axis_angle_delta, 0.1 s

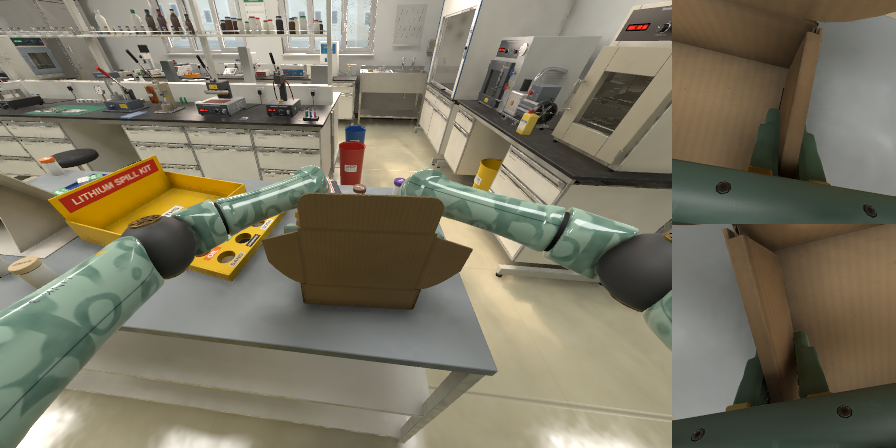R 540 -119 877, -14 -1 -99, -6 100 0, 19. L 509 107 876, -52 -1 -86, -4 100 1, 9. Base. Head 6 39. Camera 185 9 1304, 77 8 -63, 11 -99 0

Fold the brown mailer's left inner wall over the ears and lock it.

right position: 0.0 0.0 0.3; rotation: 0.56 0.83 -0.03 0.4; gripper: 2.4
left position: 0.0 0.0 -0.1; rotation: 0.58 0.77 -0.27 0.6; gripper: 0.7
base: 0.0 0.0 0.0
head: -0.2 0.0
